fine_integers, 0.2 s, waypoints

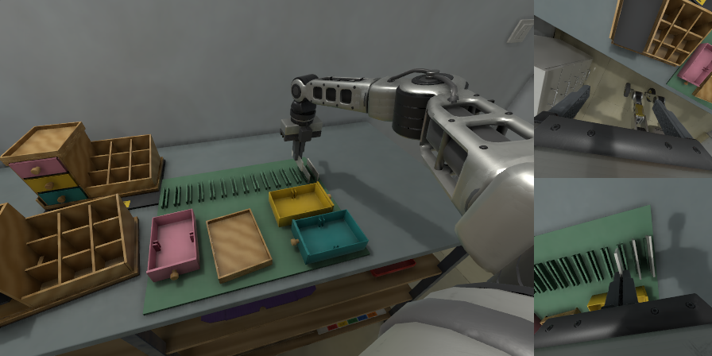R 560 -407 937, 0 1 -100, -26 -97 -1, 3. L 401 340 1158, 0 0 -100, 0 -100 0, 110. Base. Head -30 41. Camera 114 -42 1340, 65 -37 -66, -49 -87 0
56010,-40681,93730,-31075,4070,-48,282,40091,34027,115848,31416,18,-5,11000,0,0,0,-5167,7180

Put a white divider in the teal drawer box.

53001,-40706,94851,-31076,4087,-63,0,40062,34026,115858,31416,20,-2,11000,0,0,2,-5166,7181
